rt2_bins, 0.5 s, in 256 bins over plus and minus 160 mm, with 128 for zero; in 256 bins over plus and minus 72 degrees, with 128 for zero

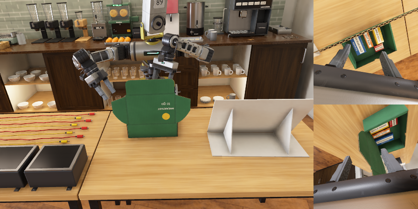R 574 -204 248, 14 51 -85, -97 26 0, 71. L 550 45 276, 16 -24 -96, -57 -81 12, 70. Base. Camera 1588 48 702, -89 -2 -46, 0 100 -4

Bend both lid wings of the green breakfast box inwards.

0 128 128 128 128 128 128 91 143 214 121 120 107 77 92 128 128 128
